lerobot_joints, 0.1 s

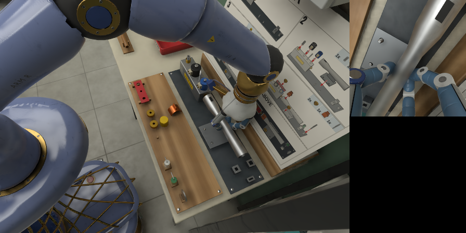R joints 18 54 -2 74 2 54 -8, 587 -186 36, -4 1 -100, 98 -21 -5, 12, tips 0 -29 146, 6 4 144, -4 4 145. Torso joints 542. Base. Camera 278 -332 593, 29 40 -87, 82 -57 2
{"j1.pos": 18.4, "j2.pos": 54.3, "j3.pos": -1.7, "j4.pos": 74.5, "j5.pos": 1.5, "j6.pos": 53.9, "j7.pos": -8.1, "grip.pos": 9, "thumb_x.pos": 0.0, "thumb_y.pos": -28.6, "thumb_z.pos": 146.3, "index_x.pos": 6.3, "index_y.pos": 4.5, "index_z.pos": 144.1, "middle_x.pos": -3.9, "middle_y.pos": 4.3, "middle_z.pos": 145.2, "t1.pos": 541.8, "forward.pos": 0.0, "left.pos": 0.0, "turn_left.pos": 0.0}

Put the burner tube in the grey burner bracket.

{"j1.pos": 18.4, "j2.pos": 54.7, "j3.pos": -1.6, "j4.pos": 74.4, "j5.pos": 1.5, "j6.pos": 53.6, "j7.pos": -8.1, "grip.pos": 11, "thumb_x.pos": 0.0, "thumb_y.pos": -5.1, "thumb_z.pos": 135.5, "index_x.pos": -17.1, "index_y.pos": -9.3, "index_z.pos": 125.4, "middle_x.pos": 20.2, "middle_y.pos": -12.0, "middle_z.pos": 123.9, "t1.pos": 541.9, "forward.pos": 0.0, "left.pos": 0.0, "turn_left.pos": 0.0}
